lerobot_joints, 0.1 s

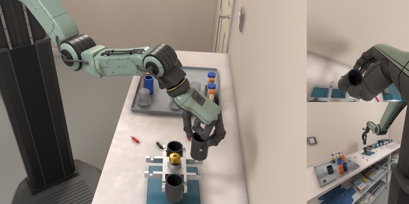R joints -18 43 68 9 -75 -14, 778 283 235, 0 0 -100, 84 54 0, 44, tips 19 23 149, 31 87 150, 8 86 150, -13 52 67. Torso joints 816. Base. Camera 1317 -233 883, -68 44 -58, 54 84 0
{"j1.pos": -18.2, "j2.pos": 42.7, "j3.pos": 68.0, "j4.pos": 9.1, "j5.pos": -74.6, "j6.pos": -14.0, "grip.pos": 38, "thumb_x.pos": 19.3, "thumb_y.pos": 23.0, "thumb_z.pos": 148.7, "index_x.pos": 30.5, "index_y.pos": 86.7, "index_z.pos": 149.7, "middle_x.pos": 8.3, "middle_y.pos": 85.9, "middle_z.pos": 149.7, "ring_x.pos": -13.4, "ring_y.pos": 51.7, "ring_z.pos": 67.2, "t1.pos": 816.5, "forward.pos": 0.0, "left.pos": 0.0, "turn_left.pos": 0.0}

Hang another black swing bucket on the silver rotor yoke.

{"j1.pos": -18.3, "j2.pos": 42.3, "j3.pos": 67.4, "j4.pos": 9.1, "j5.pos": -73.4, "j6.pos": -14.2, "grip.pos": 26, "thumb_x.pos": 20.5, "thumb_y.pos": 41.2, "thumb_z.pos": 145.6, "index_x.pos": 29.5, "index_y.pos": 77.3, "index_z.pos": 147.7, "middle_x.pos": 8.1, "middle_y.pos": 77.6, "middle_z.pos": 147.4, "ring_x.pos": -13.3, "ring_y.pos": 51.7, "ring_z.pos": 67.1, "t1.pos": 816.5, "forward.pos": 0.0, "left.pos": 0.0, "turn_left.pos": 0.0}
